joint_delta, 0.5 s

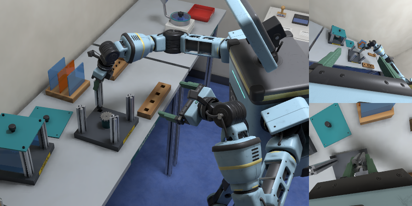R joints 84 41 -71 68 62 -84 54, 619 -383 174, 28 -16 -95, -49 -87 0, 30. L joints 72 59 -14 131 93 -69 -137, 378 196 530, 61 -73 -29, -63 -68 39, 110. Torso joints 515. Base. Camera 578 1206 1325, -11 -78 -62, -99 11 3

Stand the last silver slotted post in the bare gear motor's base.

R496499500498498505499470 L499500500500500500500500 B500500500
